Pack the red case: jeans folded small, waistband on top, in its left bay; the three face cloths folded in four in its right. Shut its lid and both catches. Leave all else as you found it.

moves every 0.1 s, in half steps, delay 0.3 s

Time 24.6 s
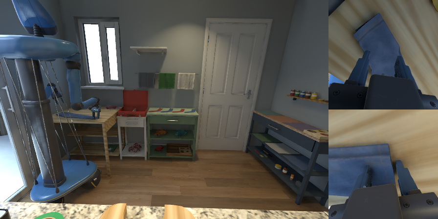C516 R295640644490599502598510482049e295581563 L178601669502594534580478556050e188581578

R492502499501500506490
R490502500501500506490
R492504499501500506490
R492504499501500506490
R492504499499500504492
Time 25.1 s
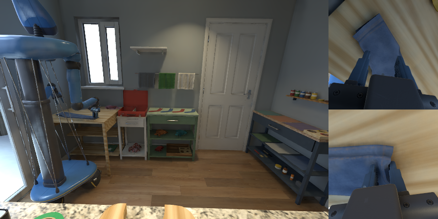C516 R292640644486599503597514482022e295581563 L178600669502594534580478556050e188581578

R492506499498500502492
R494508499500498500494
R497508496500498498495
R499508496498500500495
hold
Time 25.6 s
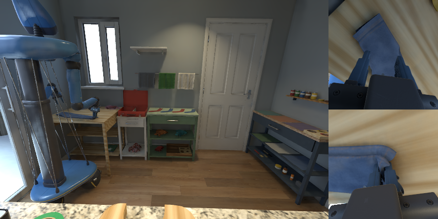C516 R290639645483598504597518482009e295581563 L178600669502594534580478556050e188581578

hold
hold
hold
R508490497499498504500
R518472499500498510500
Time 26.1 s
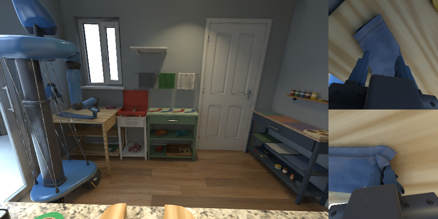C516 R290639645482598504597518483008e295581563 L178600669502594534580478556050e188581578

R531462502503496516500
R543460504504494520500
R558466506502492522500
R564474506502492520500
R560484505501494516500
